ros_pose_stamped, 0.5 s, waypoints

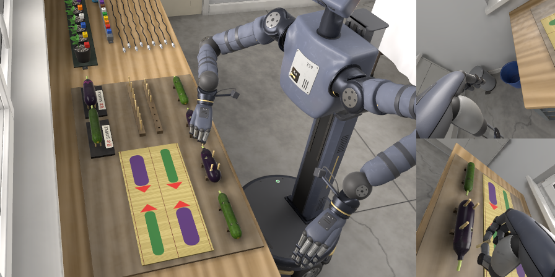R 450 -79 862, 10 2 -99, 53 84 7, 0, tips 17 36 106, 19 54 108, 7 44 70, -10 41 62, -21 39 56. L 430 511 972, 0 0 -100, -97 -22 0, 96, tips 15 12 123, 21 -106 124, 4 -106 125, -13 -107 122, -28 -104 102. Base. Camera 1068 981 2042, -37 -62 -69, -88 46 6
right_pose: {position: {x: 0.4504, y: -0.0788, z: 0.8617}, orientation: {x: 0.280, y: 0.959, z: 0.022, w: 0.048}}
right_gripper: {position: 0.0000}
right_thumb: {thumb_x: 0.0175, thumb_y: 0.0356, thumb_z: 0.1058}
right_index: {index_x: 0.0189, index_y: 0.0538, index_z: 0.1075}
right_middle: {middle_x: 0.0068, middle_y: 0.0440, middle_z: 0.0701}
right_ring: {ring_x: -0.0097, ring_y: 0.0411, ring_z: 0.0618}
right_little: {little_x: -0.0210, little_y: 0.0393, little_z: 0.0564}
left_pose: {position: {x: 0.4298, y: 0.5109, z: 0.9724}, orientation: {x: -0.782, y: 0.623, z: 0.001, w: 0.001}}
left_gripper: {position: 0.0960}
left_thumb: {thumb_x: 0.0150, thumb_y: 0.0120, thumb_z: 0.1231}
left_index: {index_x: 0.0211, index_y: -0.1057, index_z: 0.1242}
left_middle: {middle_x: 0.0040, middle_y: -0.1062, middle_z: 0.1253}
left_ring: {ring_x: -0.0125, ring_y: -0.1069, ring_z: 0.1215}
left_little: {little_x: -0.0282, little_y: -0.1044, little_z: 0.1022}
base: {forward: 0.0000, left: 0.0000, turn_left: 0.000}

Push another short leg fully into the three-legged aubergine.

right_pose: {position: {x: 0.4345, y: -0.0542, z: 0.8554}, orientation: {x: 0.248, y: 0.967, z: 0.019, w: 0.055}}
right_thumb: {thumb_x: 0.0176, thumb_y: 0.0374, thumb_z: 0.1051}
right_index: {index_x: 0.0188, index_y: 0.0523, index_z: 0.1067}
right_middle: {middle_x: 0.0066, middle_y: 0.0439, middle_z: 0.0707}
right_ring: {ring_x: -0.0098, ring_y: 0.0413, ring_z: 0.0616}
right_little: {little_x: -0.0207, little_y: 0.0393, little_z: 0.0564}
left_pose: {position: {x: 0.4296, y: 0.5104, z: 0.9727}, orientation: {x: -0.782, y: 0.623, z: 0.001, w: 0.001}}
